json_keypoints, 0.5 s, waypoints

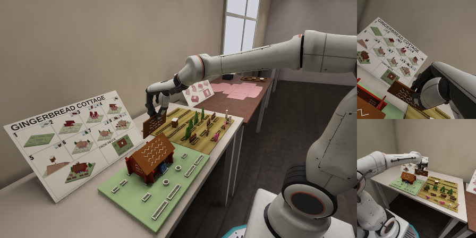R 636 -5 174, 28 -1 -96, 96 3 28, 2, tips 21 55 177, 34 77 179, 9 79 178, -15 61 79, -31 60 72. Base. Camera 177 470 482, 51 -73 -46, -83 -56 -5
{"arm": {"points": [601.6, -4.6, 289.4, 625.1, -5.6, 171.3, 646.0, -5.1, 177.4], "thumb": [21.3, 55.0, 177.1], "index": [34.0, 77.4, 178.6], "middle": [8.6, 78.7, 178.3], "ring": [-14.7, 60.9, 79.0], "little": [-31.4, 59.7, 72.0]}, "base": [0.0, 0.0, 0.000]}

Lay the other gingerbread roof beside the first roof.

{"arm": {"points": [571.9, 109.4, 287.3, 604.1, 109.0, 171.3, 622.9, 109.2, 178.2], "thumb": [22.4, 64.3, 173.8], "index": [32.9, 72.4, 176.9], "middle": [8.3, 74.8, 176.6], "ring": [-15.1, 61.4, 78.6], "little": [-30.7, 59.6, 71.9]}}
